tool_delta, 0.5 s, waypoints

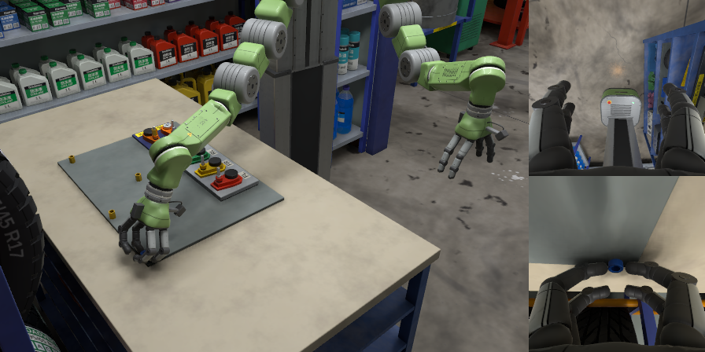R -303 808 879, -35 87 -36, 71 0 -70, 21, tips 18 -19 130, 18 19 130, -18 18 131, -18 -18 130. L 534 750 1176, 0 100 0, -86 0 -51, 126, tips 18 74 147, 18 -74 147, -18 -74 147, -18 74 147. Base. Camera 826, -1 55 83, 100 1 0

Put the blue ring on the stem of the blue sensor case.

R504493494501500501495t500502500i500495499m500494498r500506499 L500500500500500500500 B500500500
